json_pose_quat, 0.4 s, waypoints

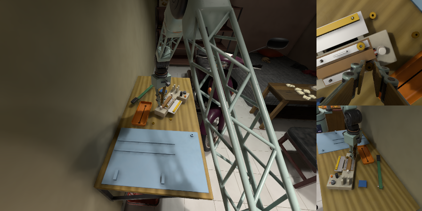R 837 263 94, 0 0 -100, -59 81 0, 19. Camera 63 217 760, 73 6 -68, 9 -100 0
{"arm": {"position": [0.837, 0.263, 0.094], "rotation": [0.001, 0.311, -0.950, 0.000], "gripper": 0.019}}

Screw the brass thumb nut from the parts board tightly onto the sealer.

{"arm": {"gripper": 0.034}}
